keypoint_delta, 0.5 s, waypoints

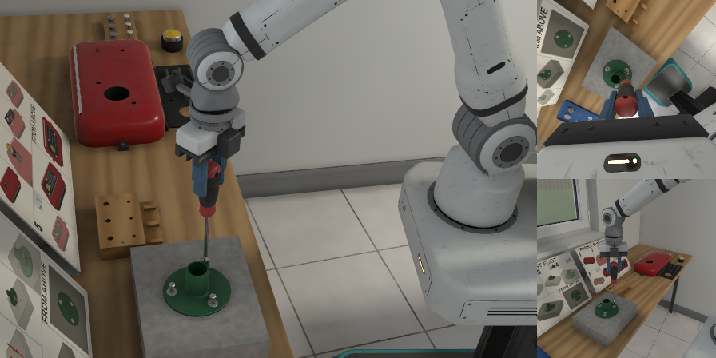R -35 789 963, -1 100 0, 60 0 80, 31. Base. Camera 1065, 5 63 78, 100 -7 0

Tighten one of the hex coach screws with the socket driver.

R500500503542500523458499474 B500500500
